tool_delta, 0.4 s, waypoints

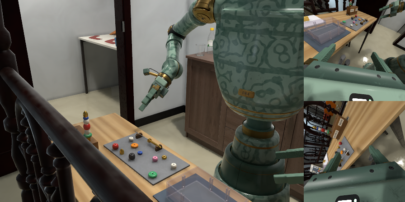R -37 413 1014, -59 56 -58, -17 62 77, 86. L 335 422 599, -84 37 39, 43 2 90, 110. Base. Camera 497, 0 36 93, 100 1 0

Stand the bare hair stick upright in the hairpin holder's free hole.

R522480521473505551487 L500500500 B500500500
